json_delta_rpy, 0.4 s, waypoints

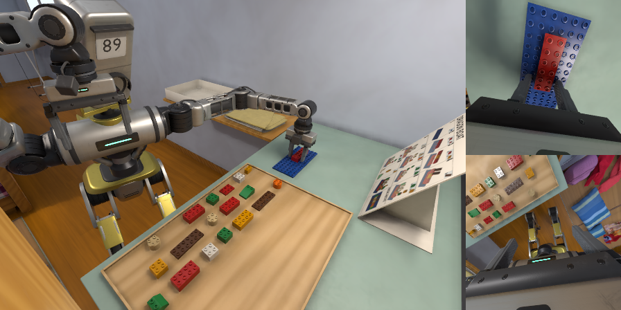R 271 -45 319, 0 0 -100, 0 -100 0, 110. L 286 626 27, 0 0 -100, 97 26 0, 46. Base. Camera 793 -50 563, -69 47 -56, 56 83 1

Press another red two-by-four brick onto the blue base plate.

{"right": {"position": {"x": -0.1, "y": -0.1, "z": -0.2}}, "left": {"position": {"x": 7.5, "y": -38.8, "z": 33.5}}, "base": {"forward": -0.2, "left": 0.0, "turn_left": 0.0}}
